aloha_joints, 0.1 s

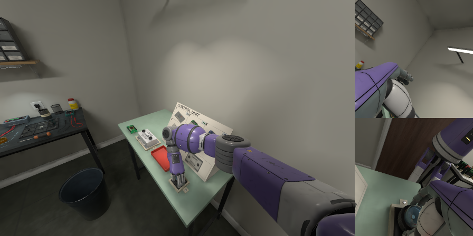R joints 85 19 -82 48 95 -105 -143, 473 -161 42, 0 0 -100, -99 15 0, 51, tips 15 14 124, 24 80 126, 7 79 125, -10 40 66. L joints 29 35 32 111 97 -58 30, 479 311 409, 36 -92 -13, -89 -31 -34, 96, tips 15 12 123, 21 -106 124, 4 -106 125, -13 -107 122. Torso joints 488. Base. Head -20 30. Camera 140 -31 585, 81 -30 -50, -34 -94 0
[0.500, 0.608, 0.555, 1.933, 1.689, -1.020, 0.519, 1.00, 0.015, 0.012, 0.123, 0.021, -0.106, 0.124, 0.004, -0.106, 0.125, -0.013, -0.107, 0.122, 1.477, 0.340, -1.424, 0.830, 1.663, -1.831, -2.488, 0.53, 0.015, 0.014, 0.124, 0.024, 0.080, 0.126, 0.007, 0.079, 0.125, -0.010, 0.040, 0.066, 0.488, 0.000, 0.000, 0.000, -0.351, 0.523]

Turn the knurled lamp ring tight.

[0.500, 0.608, 0.554, 1.933, 1.688, -1.019, 0.520, 1.00, 0.015, 0.012, 0.123, 0.021, -0.106, 0.124, 0.004, -0.106, 0.125, -0.013, -0.107, 0.122, 1.455, 0.379, -1.374, 0.852, 1.698, -1.789, -2.354, 0.38, 0.016, 0.019, 0.124, 0.024, 0.079, 0.126, 0.007, 0.078, 0.125, -0.010, 0.040, 0.066, 0.488, 0.000, 0.000, 0.000, -0.351, 0.523]
